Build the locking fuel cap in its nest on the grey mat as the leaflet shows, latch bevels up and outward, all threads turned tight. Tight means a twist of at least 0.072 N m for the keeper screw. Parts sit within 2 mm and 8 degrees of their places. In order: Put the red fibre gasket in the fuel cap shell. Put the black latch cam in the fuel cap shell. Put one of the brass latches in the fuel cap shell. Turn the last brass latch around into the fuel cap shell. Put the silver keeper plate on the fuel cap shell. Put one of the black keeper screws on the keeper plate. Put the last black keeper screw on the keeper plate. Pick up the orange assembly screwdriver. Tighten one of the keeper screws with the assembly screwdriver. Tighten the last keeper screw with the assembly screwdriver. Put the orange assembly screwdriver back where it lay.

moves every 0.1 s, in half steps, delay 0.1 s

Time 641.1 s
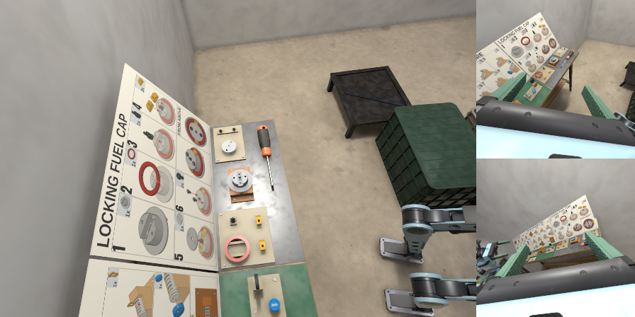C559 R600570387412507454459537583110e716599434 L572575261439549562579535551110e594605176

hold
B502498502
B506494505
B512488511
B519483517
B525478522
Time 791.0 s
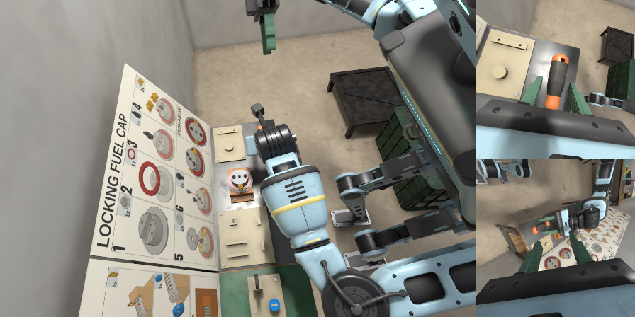C559 R516603390508569428509428432054e560606474 L511654361494582557599500511050e542623259

L517414492
L522414486
L522414486
L521426487
L517442490
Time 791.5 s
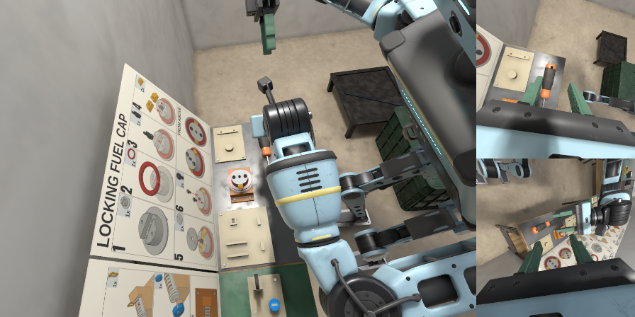C559 R516603390508569428509428432054e560606474 L516633359493582557599500511050e541613258

L509468494
L503488499
hold
hold
L500500500
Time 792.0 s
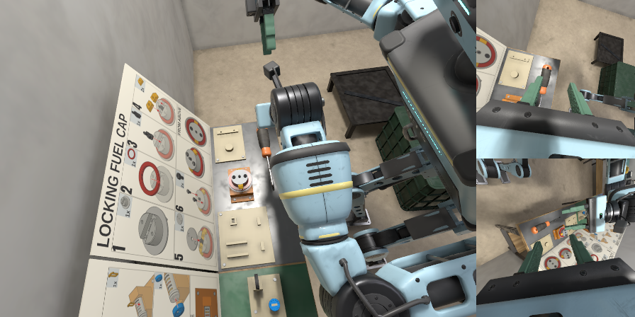C559 R516603390508569428509428432054e560606474 L518625357494582557599500511050e541609257

hold
hold
hold
hold
hold
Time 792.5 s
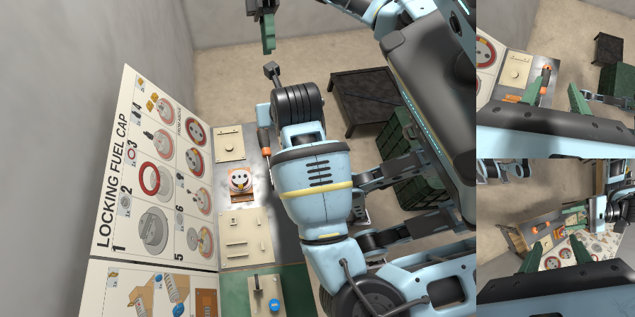C559 R516603390508569428509428432054e560606474 L518625357494582557599500511050e541609257

done
